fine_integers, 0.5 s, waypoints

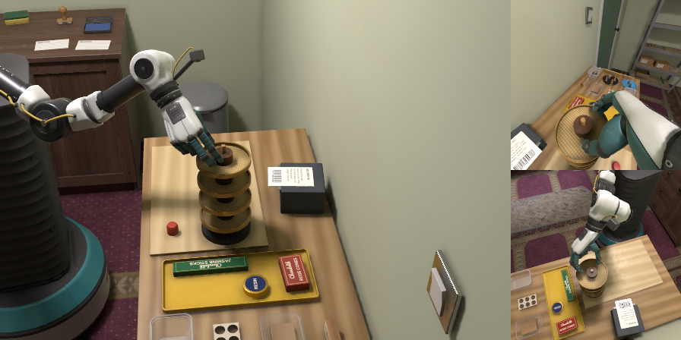R 576 -630 253, 50 -3 -86, -7 -100 0, 57, tips 15 10 124, 24 83 126, 6 82 125, -10 41 58, -22 40 54. Base. Camera 349 -1750 1095, 22 75 -62, 96 -28 0
57614,-63026,25254,30142,-1014,8153,5669,1536,1032,12446,2380,8252,12576,626,8150,12545,-983,4095,5846,-2152,4028,5400,0,0,0

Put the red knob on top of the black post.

50694,-61911,18622,29954,-2374,7775,5644,1544,1101,12447,2330,8278,12574,622,8244,12546,-980,4091,6264,-2089,3858,5776,-1,-6,0
